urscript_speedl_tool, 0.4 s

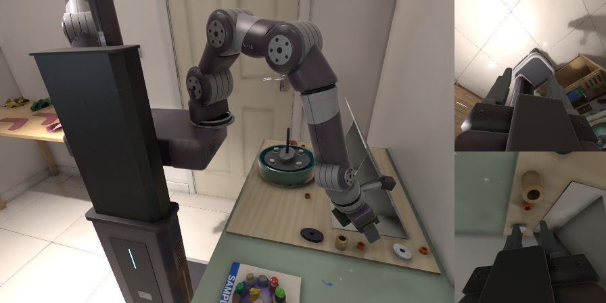R 321 497 472, 52 85 10, -18 0 98, 36. L -519 361 1082, 0 100 0, 94 0 33, 66. Base. Camera 1367, -3 47 88, 100 6 0

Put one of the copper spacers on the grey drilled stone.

speedl(in_tool([0.042, 0.002, 0.066, 0.00, 0.00, 0.00]), a=5) # right
rq_move(158) # right
speedl(in_tool([0.001, -0.001, 0.000, 0.00, 0.00, 0.00]), a=5) # left
rq_move(77) # left
set_base([0.000, 0.000, 0.000])
